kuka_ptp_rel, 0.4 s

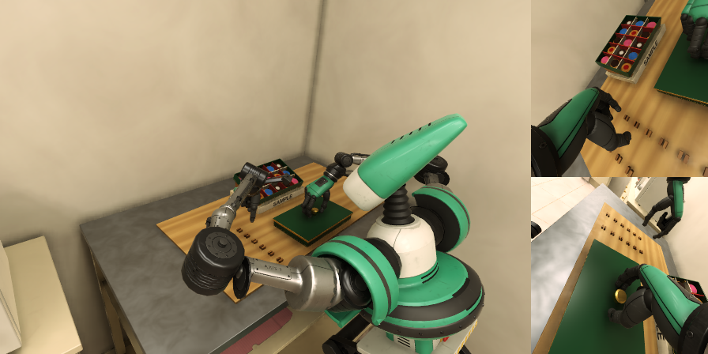R joints 127 67 -99 122 116 -58 -28, 464 -120 59, 2 1 -100, 20 98 1, 45, tips 15 17 124, 24 78 125, 6 77 125, -10 40 64, -21 40 57. L joints -29 120 66 120 94 -58 33, 530 139 117, 0 0 -100, -87 48 0, 28, tips 15 -17 124, 15 -77 125, 7 -43 74, -10 -41 66, -22 -39 60. Torso joints 98. Base. Camera -135 685 689, 66 -60 -45, -65 -76 6

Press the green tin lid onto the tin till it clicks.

R: PTP_REL {A1 1.66, A2 -0.61, A3 2.21, A4 -0.82, A5 1.95, A6 -2.66, A7 1.14}
R: GRIP(71.7)
R: SET_thumb({thumb_x -0.1, thumb_y -9.5, thumb_z -1.1})
R: SET_index({index_x -0.3, index_y 9.3, index_z 0.1})
R: SET_middle({middle_x 0.0, middle_y 10.6, middle_z 0.0})
R: SET_ring({ring_x 0.0, ring_y -0.1, ring_z 1.9})
R: SET_little({little_x -0.4, little_y 0.1, little_z 1.2})
L: PTP_REL {A1 0.05, A2 -0.22, A3 -0.01, A4 0.13, A5 0.00, A6 -0.01, A7 -0.07}
L: GRIP(28.6)
